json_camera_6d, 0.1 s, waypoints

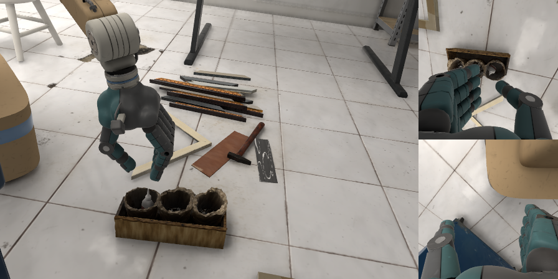R -762 13 490, -11 83 54, 79 -26 55, 156, tips 0 -96 181, 43 93 184, 14 93 184, -14 93 184, -43 93 184. L -144 43 752, 9 83 55, -100 10 1, 34, tips 0 31 181, 43 -29 184, 14 -29 184, -14 -29 184, -43 -29 184. Camera 640, 10 -83 -54
{"right": {"position": [-0.762, 0.013, 0.490], "rotation": [-0.600, -0.490, 0.632, 0.793, -0.259, 0.552], "gripper": 0.156, "thumb": [0.000, -0.096, 0.181], "index": [0.043, 0.093, 0.184], "middle": [0.014, 0.093, 0.184], "ring": [-0.014, 0.093, 0.184], "little": [-0.043, 0.093, 0.184]}, "left": {"position": [-0.144, 0.043, 0.752], "rotation": [0.043, 0.551, -0.833, -0.995, 0.098, 0.014], "gripper": 0.034, "thumb": [0.000, 0.031, 0.181], "index": [0.043, -0.029, 0.184], "middle": [0.014, -0.029, 0.184], "ring": [-0.014, -0.029, 0.184], "little": [-0.043, -0.029, 0.184]}}

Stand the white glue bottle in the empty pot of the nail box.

{"right": {"position": [-0.762, 0.012, 0.490], "rotation": [-0.600, -0.489, 0.633, 0.793, -0.260, 0.552], "gripper": 0.156, "thumb": [0.000, -0.096, 0.181], "index": [0.043, 0.093, 0.184], "middle": [0.014, 0.093, 0.184], "ring": [-0.014, 0.093, 0.184], "little": [-0.043, 0.093, 0.184]}, "left": {"position": [-0.142, 0.030, 0.744], "rotation": [0.051, 0.556, -0.829, -0.995, 0.099, 0.006], "gripper": 0.058, "thumb": [0.000, 0.046, 0.181], "index": [0.043, -0.043, 0.184], "middle": [0.014, -0.043, 0.184], "ring": [-0.014, -0.043, 0.184], "little": [-0.043, -0.043, 0.184]}}
